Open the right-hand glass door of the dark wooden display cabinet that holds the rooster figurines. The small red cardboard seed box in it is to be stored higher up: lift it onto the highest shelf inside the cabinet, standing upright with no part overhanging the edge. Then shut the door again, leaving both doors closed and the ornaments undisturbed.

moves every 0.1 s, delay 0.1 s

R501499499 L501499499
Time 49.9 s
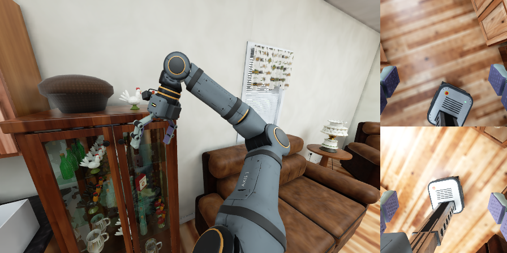C516 R472538338464593495554525580106e556535335 L394564178451587500490494599106e473522116

R501500499 L501500499
R501502499e500503500 L501503499e500503500
R501506499e500508500 L501506499e500508500
R501511499e500512500 L501511499e500512500
R501515499e500516499 L501515499e501517500
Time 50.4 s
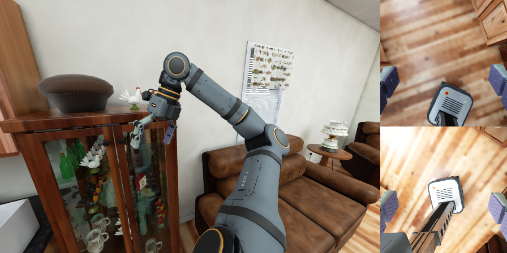C516 R472538338464593495554525580106e556535335 L393565178451587500490494599106e472522116

R502520499e500521499 L501520499e501521500
R502524499e501525499 L502524499e501525500
R502528499e499531502 L502528499e498531498
R501532499e496539507 L502532499e493538495
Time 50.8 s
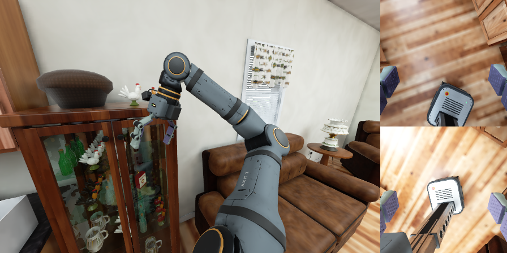C516 R472538338464593495554525580106e556534335 L393565178451587500490494599106e472521116

R501533499e495541510 L501534499e491540493
R501533499e495540509 L500533499e492539494
R501530499e498534503 L500530499e497533498
R501529499e500530500 L501529499e500530500
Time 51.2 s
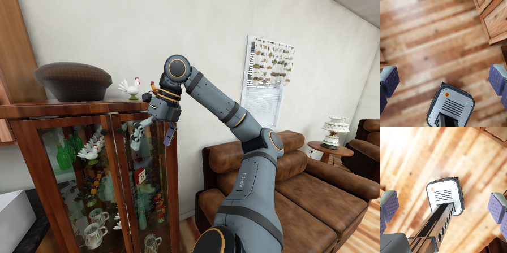C516 R472540338464593495554525580106e555537337 L393566178451587500490494599106e470524114

R502528499e501527498 L502528499e501528501
R502528499e501528499 L502528499e501529500
R502529499e499531501 L502529499e499531499
R501528499e500529500 L501528499e500529500
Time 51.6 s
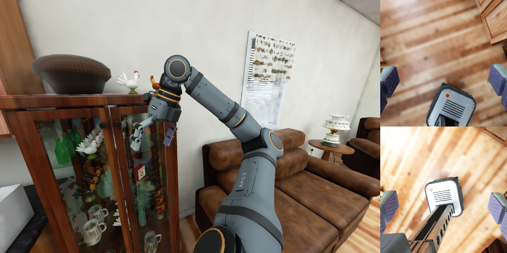C516 R472540338464593495554525580106e554538338 L394566178451587500490494599106e470524114

R501527499e501528499 L501528499e501528501
R501528499e500529500 L501528499e500529500
R501528499e500529500 L501528499e500529500
R502528499e500529500 L501528499e500529500
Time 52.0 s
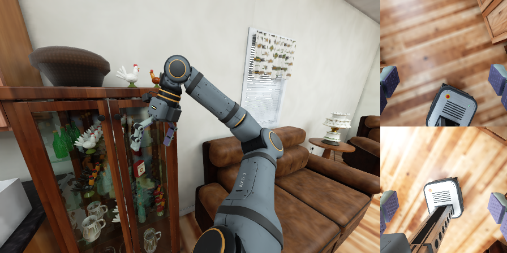C516 R472540338464593495554525580106e554538338 L394566178451587500490494599106e470524114

R501527499e501527498 L501527499e501528501
R501527499e501527498 L501527499e501527501
R501527499e501527499 L501527499e501528500
R501528499e500528500 L501527499e501528500
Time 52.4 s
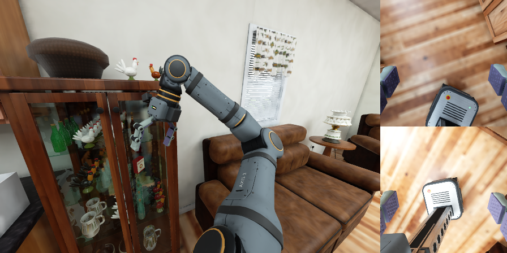C516 R472540338464593495554525580106e554538338 L393566178451587500490494599106e470524114

R501528499e500528500 L501528499e501528500
R501528500e501528499 L501528499e501528501
R501529500e500531501 L501529499e499531500
R502529499e500530500 L501529499e500530500
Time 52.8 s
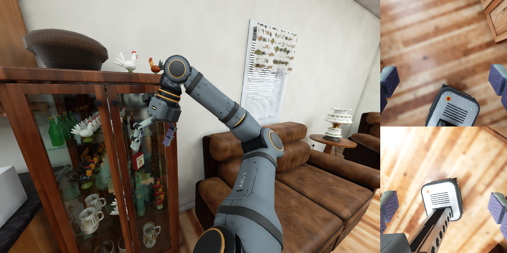C516 R472540338464593495554525580106e554538338 L393566178451587500490494599106e470524114

R502530499e499533502 L501530499e498532499
R501529499e500530500 L501529499e500530500
R501528499e501528499 L501528499e501528501
R501528499e500529500 L501529499e500529500
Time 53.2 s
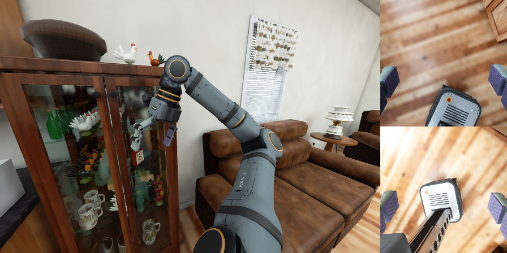C516 R472540338464593495554525580106e554538338 L393566178451587500490494599106e470524114

R501527499e501527499 L501528499e501528501
R501528499e500530500 L502529499e499530499
R501528499e500530501 L501529500e500530499
R501527499e501527499 L501527500e501528501
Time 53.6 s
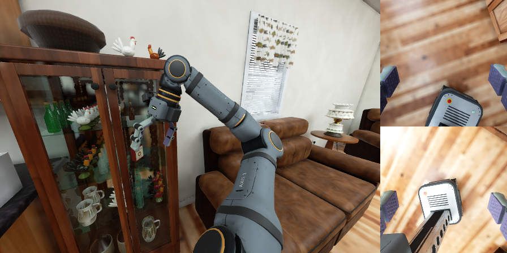C516 R472540338464593495554525580106e554538338 L393566178452587500490494599106e470524114

R501527499e501527499 L501527500e502527501
R501528500e500529500 L501527499e500529500
R502528499e500528499 L501527499e501528500
R501528499e501528499 L501527499e501528501
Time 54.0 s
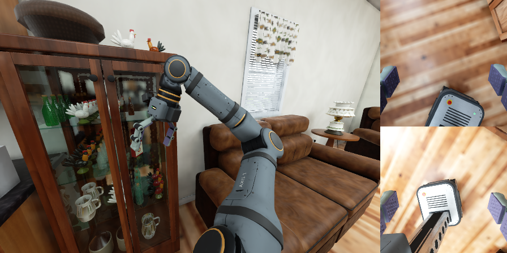C516 R472540338464593495554525580106e554539338 L393566178451587500490494599106e470525114

R501528499e501528499 L501528499e501529500
R501528499e501528499 L501528499e501529500
R501528499e500529499 L501529499e500529500
R501528500e501528499 L501528499e501528501
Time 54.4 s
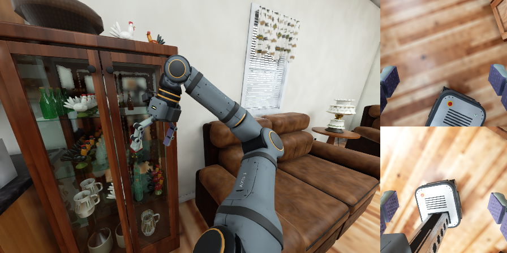C516 R472540338464593495554525580106e554537337 L393566178451587500490494599106e470524114

R501526500e503524496 L501527499e504524503
R501523500e505518491 L501523499e509519506
R501519499e505513490 L501519499e509515506
R502514499e504511493 L501515500e506512504
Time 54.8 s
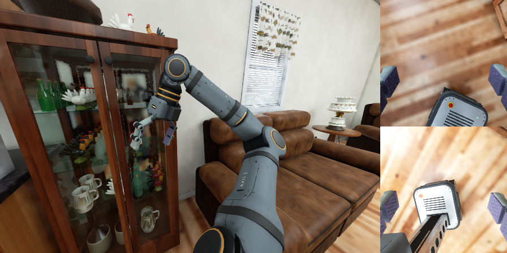C516 R472539338465593495554525580106e555536336 L394565178452587500490494599106e471523115

R501510499e501510497 L501510500e502510502
Re500507500 L501506500e500506500
hold
hold
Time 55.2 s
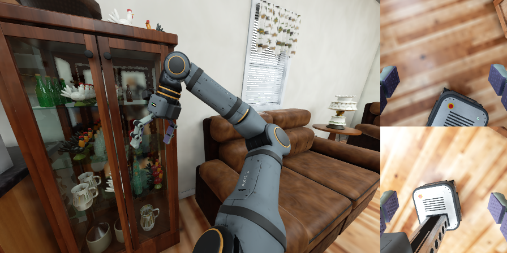C516 R472538338464593495554525580106e556535335 L393564178451587500490494599106e473522116

hold
hold
R498499500500499502500
R494499501499499505497
R487497504498498510500
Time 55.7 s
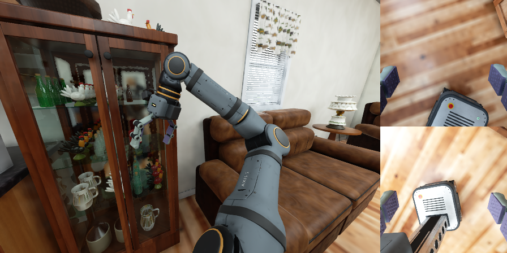C516 R472538338464593495554526580106e556535335 L394564178451587500490494599106e473522116

R480495506497497515495
R472492506497496519500
R467489505496495521500
R463485504496496522500
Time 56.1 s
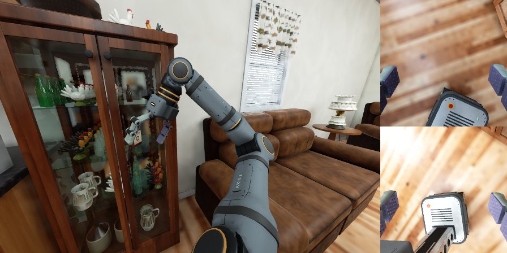C516 R466537340450586490547536581106e551544341 L394564178451587500490494599106e473522116

R461480502496496523500
R459474503495498524500e452536521
R458468503495499525491e444535519
R457461505495501526500
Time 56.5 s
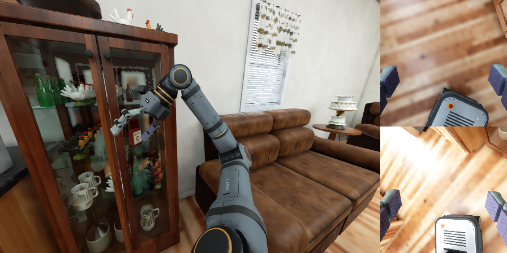C516 R454531341432572484533549580100e540556349 L394564178451587500490494599106e473522116

R457456507494503525493
R458451510494505525500
R460448513493507524497
R463445517492509523500
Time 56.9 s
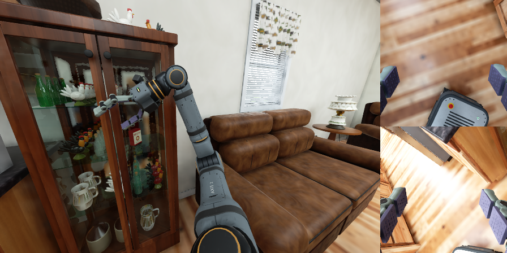C516 R439516344414548483520562576087e515566354 L394564178451587500490494599106e473522116

R466443521491512522500
R469443526491514521500
R471443530490516520495
R475445533490518518500
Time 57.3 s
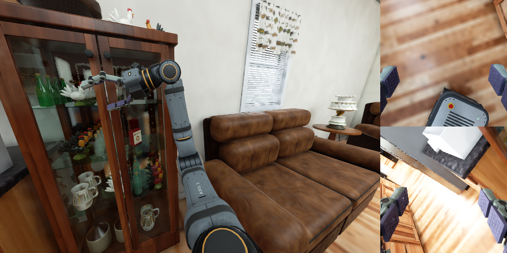C516 R430502350405530489514572568086e501565352 L394564178451587500490494599106e473522116

R478446536489519516497
R482450538489520514500
R484452540488521512500
R488456541488522510500
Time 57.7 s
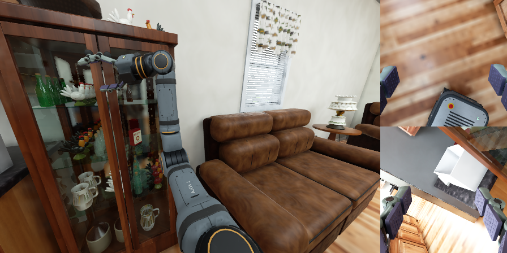C516 R423486361401514504514581557080e488559348 L394564178451587500490494599106e473522116

R490460541488523508496
R494464540489524507500
R497467539489525505497
R500469537490526504500
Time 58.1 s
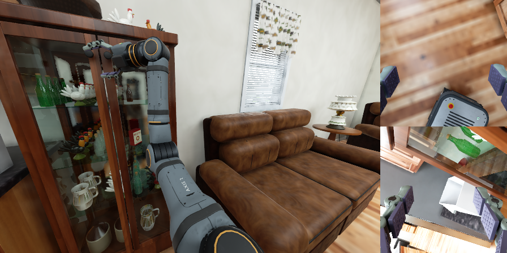C516 R419474374403508525518589542075e479549343 L394564178451587500490494599106e473522116

R503472534490526502500
R506474530492526501500
R509476526493525499497
R512479520494523498500
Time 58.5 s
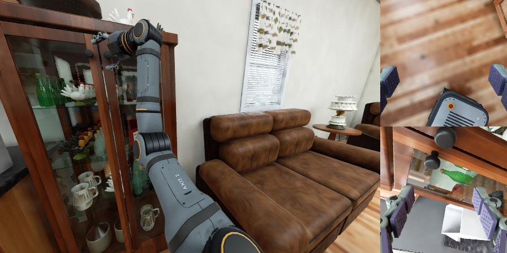C516 R420465384413510548525593527072e474539336 L394564178451587500490494599106e473522116

R513482515496520498500
R511487509497516498500
R509491506499512499500
hold
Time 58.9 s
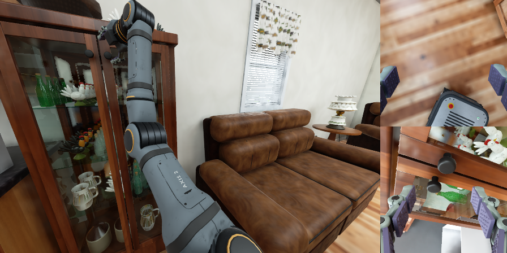C516 R422460389424514563532593517071e472530329 L394564178451587500490494599106e473522116

R504497502
hold
hold
hold
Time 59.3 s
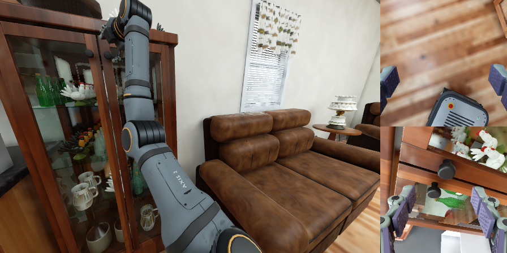C516 R423459389427514567533593516071e471528328 L394564178451587500490494599106e473522116

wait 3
R502499500
hold
hold
R500499503500500500497
R496499507500501500493
R491500515
R485501522500501499492
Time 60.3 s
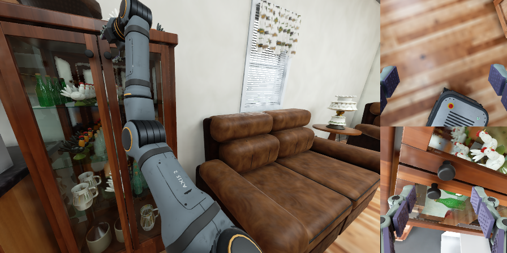C516 R423459390427514567533593516067e471528328 L394564178451587500490494599106e473522116

R483502525500501499500
R484503524501502499500
R488503518
R491502512
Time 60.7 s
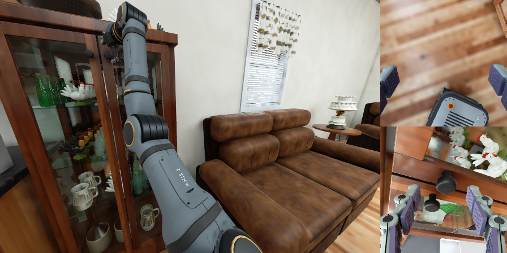C516 R418460397428516568534593515059e474524327 L394564178451587500490494599106e473522116

R495501507
hold
hold
R501499500500500500467
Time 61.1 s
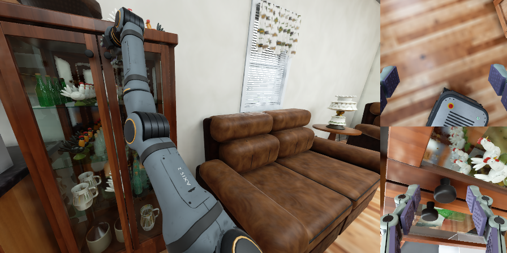C516 R416461401429515568534593515059e474523326 L394564178451587500490494599106e473522116

hold
hold
hold
hold
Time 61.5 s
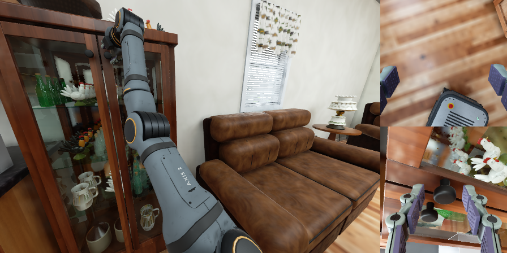C516 R415461401429515568534593515043e475523326 L394564178451587500490494599106e473522116

hold
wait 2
R502498497500499501500
R505498494500497501500
R509498489500494501500
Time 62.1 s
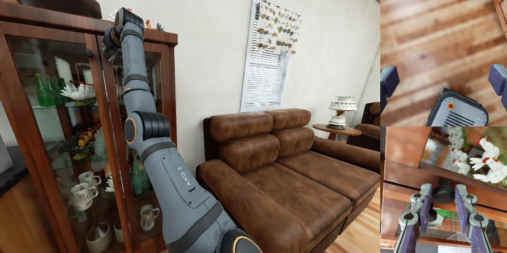C516 R416461401429516568535593515029e474523326 L394564178451587500490494599106e473522116

R514498482499490501500
R520498474499486500500
R526498467500482500500
R534498461501480500500
